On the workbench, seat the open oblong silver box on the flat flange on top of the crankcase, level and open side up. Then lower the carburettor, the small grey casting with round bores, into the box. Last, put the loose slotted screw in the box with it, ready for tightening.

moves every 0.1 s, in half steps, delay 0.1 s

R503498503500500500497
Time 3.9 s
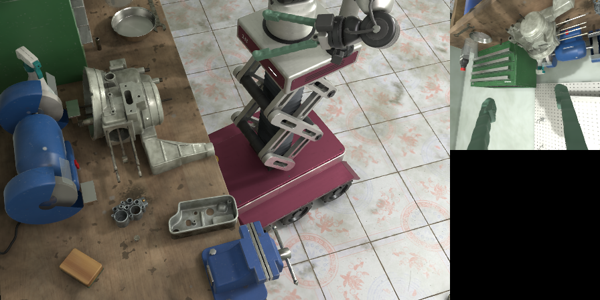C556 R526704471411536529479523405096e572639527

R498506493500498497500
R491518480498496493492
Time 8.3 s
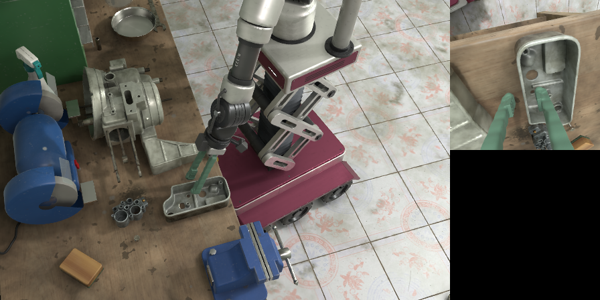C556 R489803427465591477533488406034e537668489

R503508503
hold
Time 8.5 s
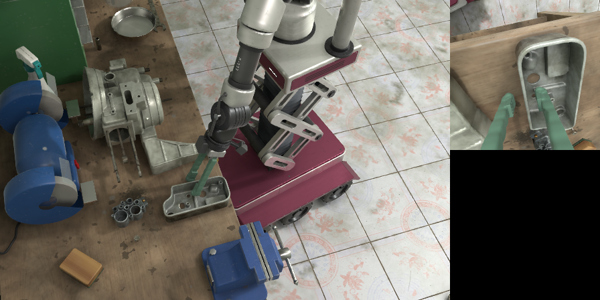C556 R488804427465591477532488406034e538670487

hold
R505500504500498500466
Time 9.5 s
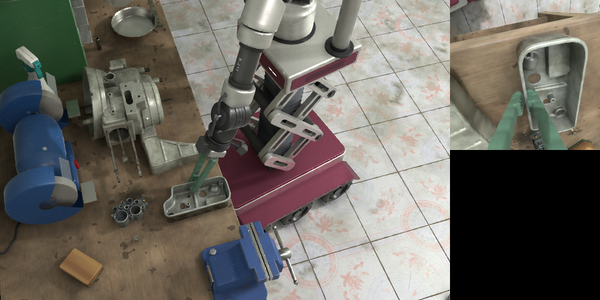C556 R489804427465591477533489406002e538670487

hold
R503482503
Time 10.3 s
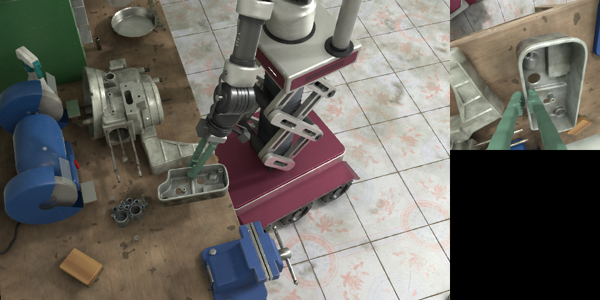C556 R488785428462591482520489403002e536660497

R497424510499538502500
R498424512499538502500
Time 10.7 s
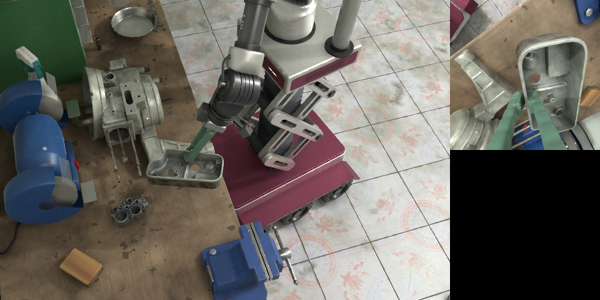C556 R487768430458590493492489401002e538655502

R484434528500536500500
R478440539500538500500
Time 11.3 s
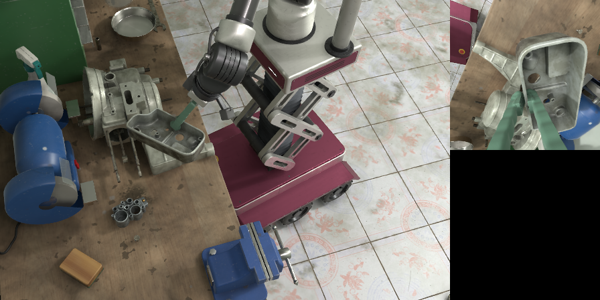C556 R479751443459591511451489413002e539651508

R463488563499536502500
R465492564499536502500
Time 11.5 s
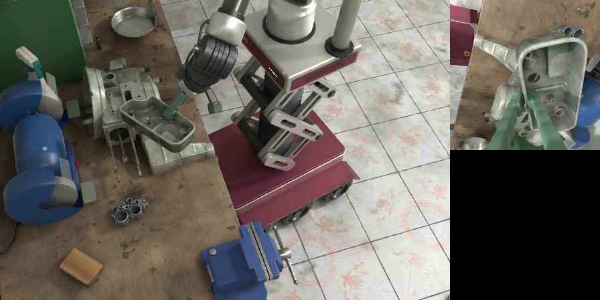C556 R474750449461591517440489421002e538650510

R465496564499536502500
R463500563502536501500
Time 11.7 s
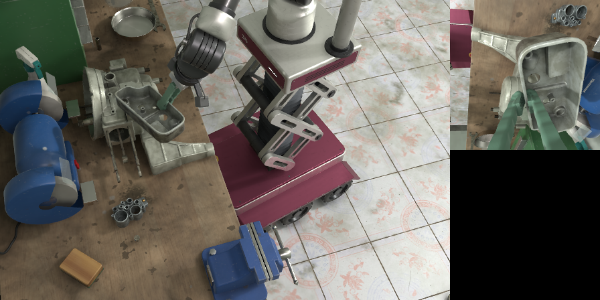C556 R470750456464591522429489430002e536649512

R463506563502538501500
R465512562499536502500
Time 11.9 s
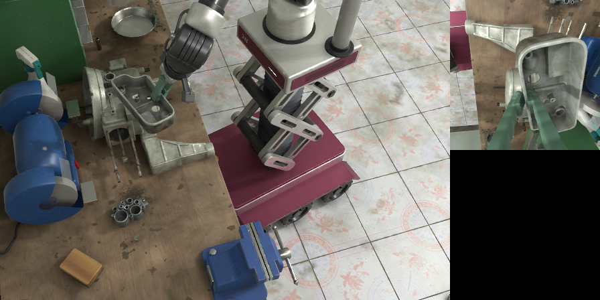C556 R465750463468591527420489441002e534650512

R469518560499534502500
R473524551499528502500
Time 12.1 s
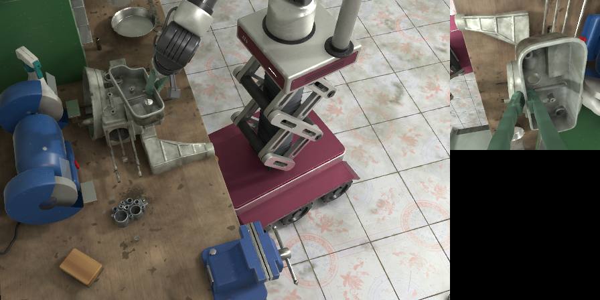C556 R461752470472591531413489452002e531651512

R482528537500520503500
R491526524500510503500
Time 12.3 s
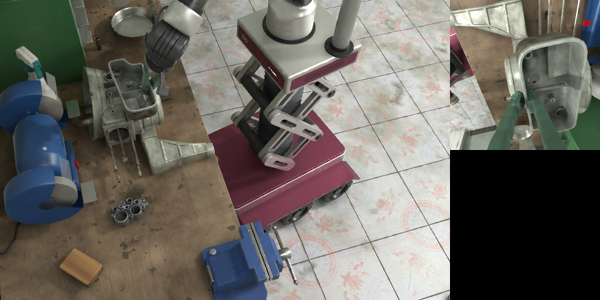C556 R458756475475591534408489461002e529652512

R498518512
R501508506
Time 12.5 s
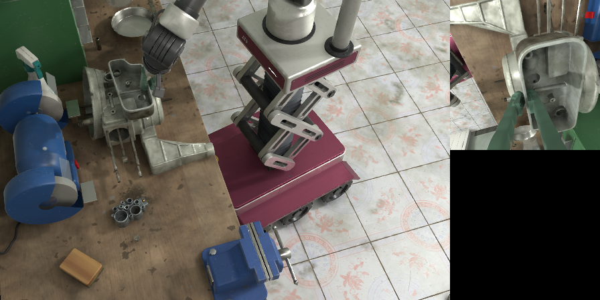C556 R457759476476590535407489464002e527653512

hold
hold
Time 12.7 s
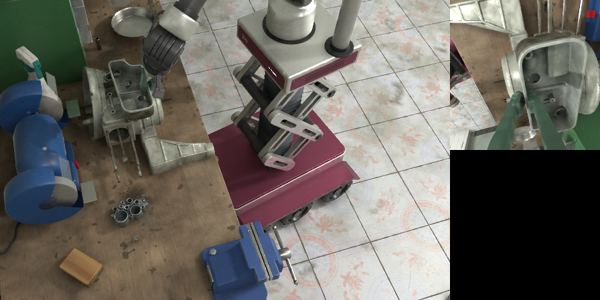C556 R457760477475591535408489464002e527653511

hold
hold
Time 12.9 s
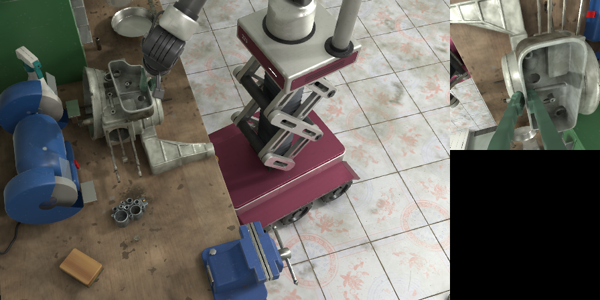C556 R457760477475590535408489464002e527653511

R504496501499502502500
R503494500
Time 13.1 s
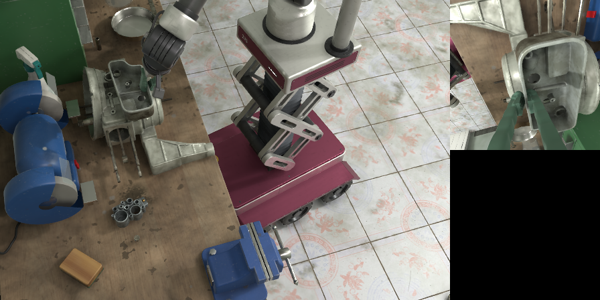C556 R457760477475591535407489464002e527653511

hold
hold
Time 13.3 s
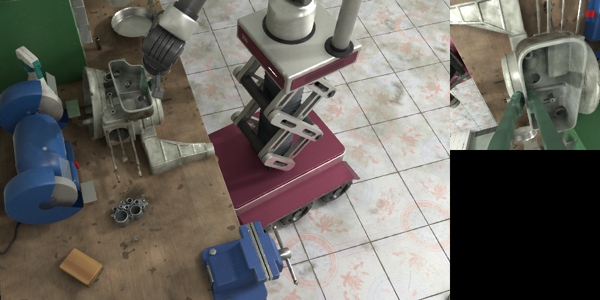C556 R457759476475591535407488465002e527653511

hold
R503498503
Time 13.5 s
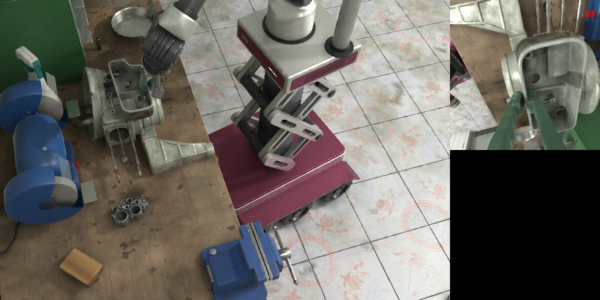C556 R457759476476591535407488465002e527653511

R503502503
R505504504
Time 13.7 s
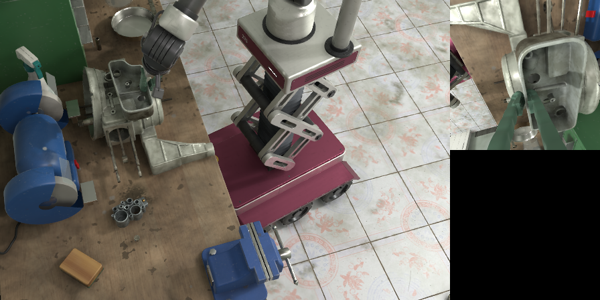C556 R457760477475591535407488464002e527653511

R505506504
R503506503
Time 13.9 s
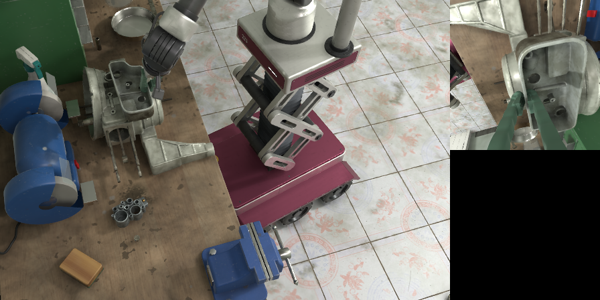C556 R457761477475591535407488465002e527653511

R503508503
R503508503
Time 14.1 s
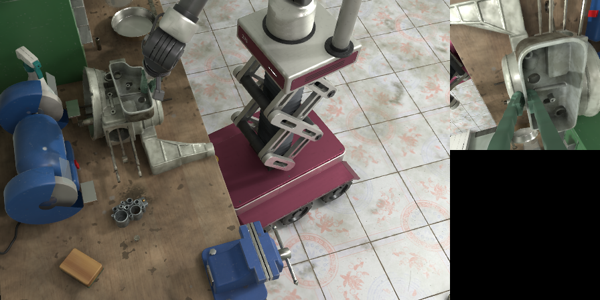C556 R457762477475591535407488465002e526654511

R503508503
R503498503
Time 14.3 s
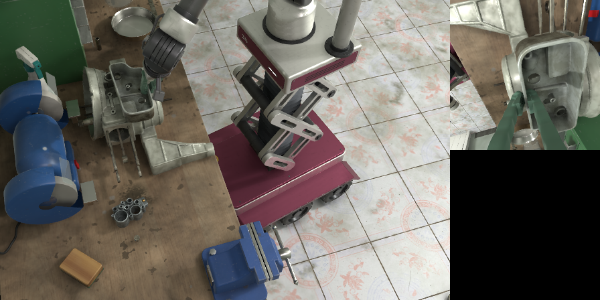C556 R457762477475591534407488465002e526654510

hold
hold
